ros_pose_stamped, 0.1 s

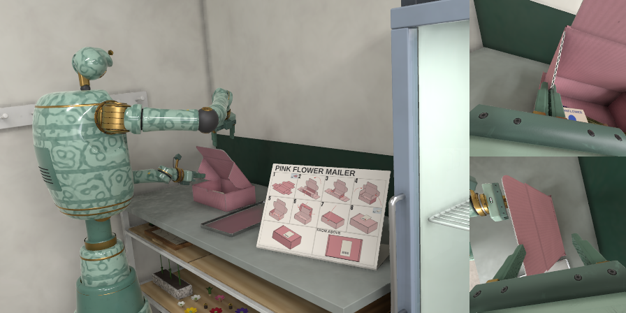R 575 -128 300, 20 36 -91, 98 -6 19, 85. L 552 39 116, 97 -1 -24, 0 -100 2, 2. Base. Camera -663 -1778 635, 60 77 -20, 77 -63 -9
right_pose: {position: {x: 0.5747, y: -0.1280, z: 0.2998}, orientation: {x: -0.701, y: -0.682, z: -0.200, w: 0.060}}
right_gripper: {position: 0.0854}
left_pose: {position: {x: 0.5525, y: 0.0385, z: 0.1163}, orientation: {x: 0.787, y: 0.006, z: 0.617, w: 0.010}}
left_gripper: {position: 0.0022}
base: {forward: 0.0000, left: 0.0000, turn_left: 0.000}

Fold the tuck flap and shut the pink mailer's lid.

right_pose: {position: {x: 0.5811, y: -0.1225, z: 0.2991}, orientation: {x: -0.692, y: -0.693, z: -0.196, w: 0.050}}
left_pose: {position: {x: 0.5526, y: 0.0388, z: 0.1160}, orientation: {x: 0.786, y: 0.007, z: 0.618, w: 0.012}}
left_gripper: {position: 0.0004}
base: {forward: -0.0001, left: 0.0000, turn_left: 0.000}
